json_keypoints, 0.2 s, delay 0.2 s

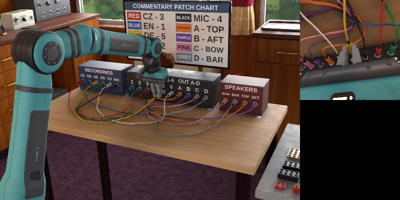R 812 138 59, 21 6 -98, -29 96 0, 13. Camera -293 -977 648, 64 68 -36, 71 -70 -5
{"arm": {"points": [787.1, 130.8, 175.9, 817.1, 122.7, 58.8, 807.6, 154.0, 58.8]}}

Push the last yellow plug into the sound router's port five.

{"arm": {"points": [797.9, 132.8, 176.8, 826.0, 130.7, 59.7, 820.2, 149.8, 59.7]}}
